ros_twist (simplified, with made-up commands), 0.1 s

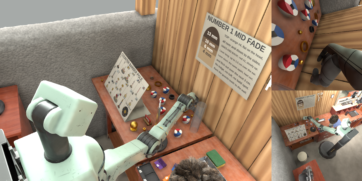R 942 215 840, 60 -34 -72, 50 87 0, 17, tips 22 31 129, 23 82 130, 8 53 89, -13 48 80. Base. Camera -22 -377 1836, 47 61 -64, 81 -58 5

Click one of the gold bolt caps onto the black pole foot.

twist: {linear: {x: -0.001, y: 0.000, z: -0.086}, angular: {x: 0.00, y: 0.00, z: 0.00}}
gripper: {position: 0.017}
thumb: {thumb_x: 0.000, thumb_y: 0.000, thumb_z: 0.000}
index: {index_x: 0.000, index_y: 0.000, index_z: 0.000}
middle: {middle_x: 0.000, middle_y: 0.000, middle_z: 0.000}
ring: {ring_x: 0.000, ring_y: 0.000, ring_z: 0.000}
cmd_vel: {linear: {x: 0.000, y: 0.000}, angular: {z: 0.00}}
